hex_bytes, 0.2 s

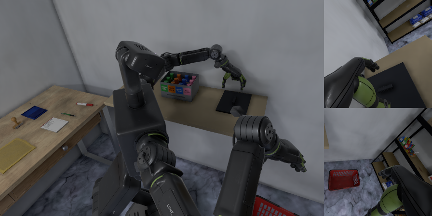R 270 533 378, 1 100 1, 97 -1 23, 96, tips 15 -12 123, 21 106 124, 4 106 125, -13 107 122, -28 104 102. L 333 655 1010, -1 100 -1, -96 0 29, 84, tips 15 1 124, 24 -97 126, 6 -98 125, -10 -40 66, -21 -39 59. Base. Camera 797, -6 60 80, 99 10 0

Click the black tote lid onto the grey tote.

8008008008008008000008008008008008008008008008008008008008008008007367859068057DC8E15288027A68067FE8618057FC869801800800800800800800800800800
